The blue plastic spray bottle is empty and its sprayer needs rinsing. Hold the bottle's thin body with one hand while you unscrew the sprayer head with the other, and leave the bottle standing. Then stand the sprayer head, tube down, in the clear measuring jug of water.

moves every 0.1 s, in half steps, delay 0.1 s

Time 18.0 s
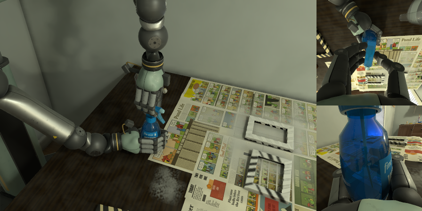C540 R508667409598501520520500402008t500483642i523509643m500508643r477508643e389601391 L499631407500600500538500593015t500518644i523487646m500485646r477483647e478530471

L499498502502392499500e498500494
L498496501502392499500e498498499
L496496501502392499500e499500496
L497496503502392499500e499502498
L497496503500392500500t500481492m500510496
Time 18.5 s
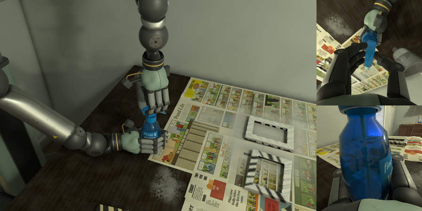C540 R508667409598501520520500402008t500483642i523509643m500508643r477508643e389601391 L499631408500600500443500582016t500518644i523487646m500485646r477483647e478532472

L497496503500394500500
L497496503502404501500
L496496501502422501500
L496496499500454500500e499502496
hold
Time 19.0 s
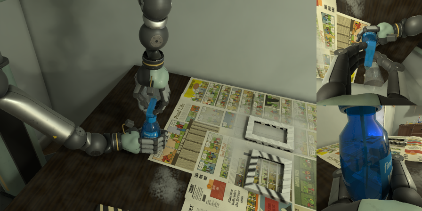C540 R508667409598501520520500402008t500483642i523509643m500508643r477508643e389601391 L499631408500600500400500507016t500519644i523487646m500485646r477483647e477537473

Lr500514495
Li500507497m500510497
Lt500486494i500505498m500507497r500511496
L498496501500502500500t500495498i500502499m500503499r500504499
L498494501500504500500t500501500i500499500m500499500r500499500
L498486501500504500500
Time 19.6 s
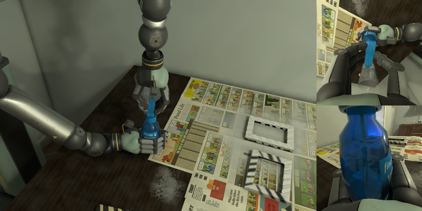C540 R508667409598501520520500402008t500483642i523509643m500508643r477508643e389601391 L499631408500600500400500501017t500519644i523486646m500485646r477483647e478536474

L496478501500506500500m500499500r500499500
L496466501500512500500t500501500i500499500m500499500r500499500
L498462501498522501500t500503500i500497500m500497500r500497500e505468503
L498468501498548501500t500507500i500491500m500493500r500493499e505450495
L497480503500572500500t500507500i500490500m500491500r500492499e501442487
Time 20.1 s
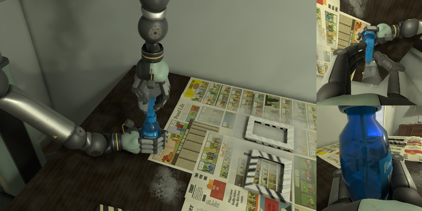C540 R508667409598501520520500402008t500483642i523509643m500508643r477508643e389601391 L499625408500600500401500511021t500521645i523485646m500483647r477481647e479531474

L497488503500590500500i500492501e497458488
L497494503498602501500i500495501r500497500e498472492
L497498503498604501500
L499500502498604501500
L499500502498606501500
